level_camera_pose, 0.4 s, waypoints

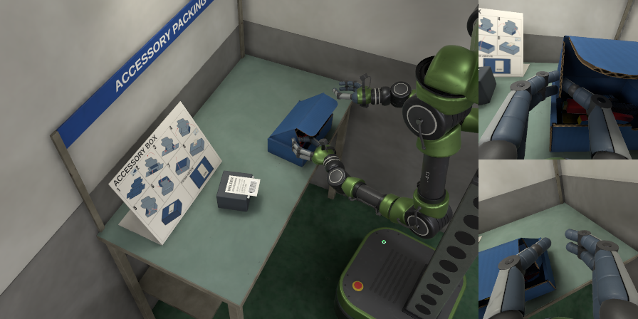R 326 1262 1419, -66 29 70, 75 11 66, 22, tips 0 -20 145, 12 19 147, -12 19 146. L 143 1320 1200, -80 0 59, 59 2 80, 0, tips 0 10 144, 12 -5 146, -12 -6 142. Base. Camera 2259, -4 76 65, 100 5 0
R582816605434529570575511566022t500500500i500500500m500500500 L536830550420500559559502580000t500500500i500500500m500500500 B500500500

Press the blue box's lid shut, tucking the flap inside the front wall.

R560809608432566533552511585022t500501500i500499500 Lt500491496i500523486m500502499
